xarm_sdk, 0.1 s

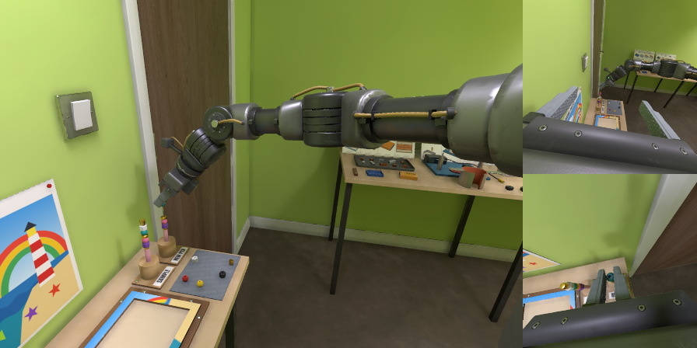R 804 -260 176, 56 31 -77, 48 -88 0, 14. L 536 147 503, 45 -86 -24, -89 -44 -9, 110. Camera 180 79 524, 59 -71 -37, -76 -65 2
right.set_servo_cartesian([803.5, -259.8, 176.1, -180.0, -40.0, 28.8])
right.set_gripper_position(111)
left.set_servo_cartesian([536.0, 146.9, 503.5, -159.3, -74.9, -83.6])
left.set_gripper_position(850)

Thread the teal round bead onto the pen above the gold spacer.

right.set_servo_cartesian([803.7, -259.8, 165.8, -180.0, -40.1, 28.7])
right.set_gripper_position(0)
left.set_servo_cartesian([535.9, 146.6, 503.5, -159.3, -74.9, -83.5])
